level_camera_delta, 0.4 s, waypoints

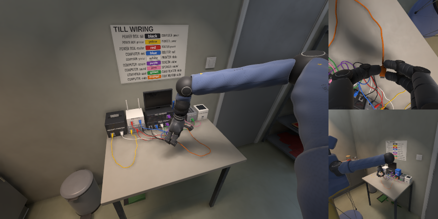R 58 581 566, -10 99 5, -53 -1 -85, 7, tips 0 -16 159, 15 10 161, -15 15 161. Base. Head -17 32. Camera 1501, 0 54 84, 100 0 0

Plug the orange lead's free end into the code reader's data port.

R600490554501530499493t500514491i500487492m500488494 B500500500
